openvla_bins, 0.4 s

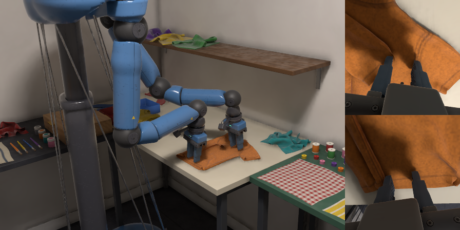R 88 174 1664, -4 89 46, 58 40 -71, 32. L 283 131 1752, 15 89 43, 58 27 -77, 34. Base. Camera 766, -5 -94 -34

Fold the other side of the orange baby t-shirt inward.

133 112 113 122 130 123 88 130 112 117 119 130 122 92 128 128 128
